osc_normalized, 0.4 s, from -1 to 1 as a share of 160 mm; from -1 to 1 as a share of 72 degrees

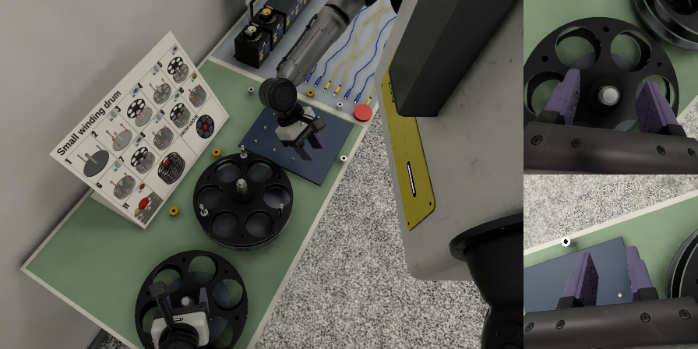R 128 -245 119, -53 41 -74, 61 79 0, 34. L 406 128 126, 12 -70 -71, -99 -17 0, 65. Base. Camera 243 225 880, 1 -46 -89, -100 -1 -1

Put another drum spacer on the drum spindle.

[-0.501, -0.162, -0.249, 0.000, 0.000, 0.000, 0.27, 0.000, 0.000, 0.000, 0.000, 0.000, 0.000, -0.37, 0.000, 0.000, 0.000]
